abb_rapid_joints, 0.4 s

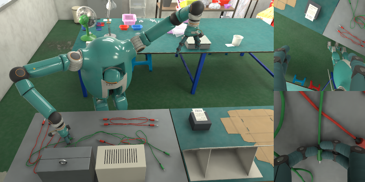R joints 79 95 -109 114 90 -41 -150, 326 -412 -1, 1 12 -99, -100 -2 -1, 4, tips 0 -11 128, 12 9 129, -12 11 130. L joints 155 84 -112 79 -57 116 -66, 397 383 522, 0 0 -100, 0 -100 0, 126, tips 0 75 145, 12 -74 147, -12 -74 147. Torso joints 470. Base. Camera 1158 -351 1052, -67 35 -65, 45 89 2
T_ROB_R: MoveAbsJ [79.5,95.5,-108.6,114.5,90.5,-41.1,-149.8], vmax, fine, tool0;
T_ROB_R: g_MoveTo 4.1;
T_ROB_R: Set_thumb [0.0,-11.3,127.9];
T_ROB_R: Set_index [11.5,9.1,128.8];
T_ROB_R: Set_middle [-11.5,10.7,129.6];
T_ROB_L: MoveAbsJ [154.9,84.1,-111.9,78.5,-57.2,115.6,-66.1], vmax, fine, tool0;
T_ROB_L: g_MoveTo 126.1;
T_ROB_L: Set_thumb [0.0,75.1,145.4];
T_ROB_L: Set_index [11.5,-74.1,146.5];
T_ROB_L: Set_middle [-11.5,-74.1,146.5];
Set_torso [469.6];
Set_base [0.0,0.0,0.0];

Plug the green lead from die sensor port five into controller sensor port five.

T_ROB_R: MoveAbsJ [80.8,97.8,-107.3,116.1,92.0,-43.5,-150.8], vmax, fine, tool0;
T_ROB_R: g_MoveTo 0.0;
T_ROB_R: Set_thumb [0.0,10.4,111.0];
T_ROB_R: Set_index [11.5,-9.6,116.4];
T_ROB_R: Set_middle [-11.5,-9.4,117.4];
T_ROB_L: MoveAbsJ [155.0,84.2,-111.9,78.6,-57.2,115.7,-66.1], vmax, fine, tool0;
Set_base [0.2,0.0,0.0];
